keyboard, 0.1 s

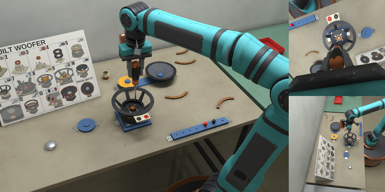R -15 678 902, 1 100 -6, -95 -1 -33, 32. Camera 901, 2 66 75, 100 -3 0

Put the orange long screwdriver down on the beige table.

> d1 r1 s2 i1 q8 j1 x9
